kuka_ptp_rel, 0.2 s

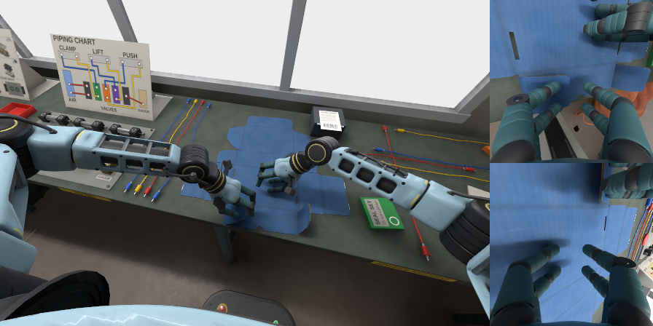R joints 63 29 -83 85 92 -55 -45, 486 16 30, -1 58 -82, -2 82 58, 32, tips 19 -24 131, 19 24 131, -19 24 131, -19 -24 131. L joints 86 53 -112 122 -96 42 -20, 372 67 49, 3 -50 -87, 5 -87 50, 31, tips 19 24 131, 19 -23 131, -19 -23 131, -19 24 131. Torso joints 665. Base. Head 11 52. Camera 125 15 579, 61 12 -78, 20 -98 0

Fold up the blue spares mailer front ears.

R: PTP_REL {A1 -0.01, A2 0.00, A3 0.02, A4 -0.04, A5 0.04, A6 -0.01, A7 -0.06}
R: GRIP(43.7)
L: PTP_REL {A1 2.99, A2 8.04, A3 1.82, A4 3.32, A5 6.13, A6 4.38, A7 -6.70}
L: GRIP(31.9)
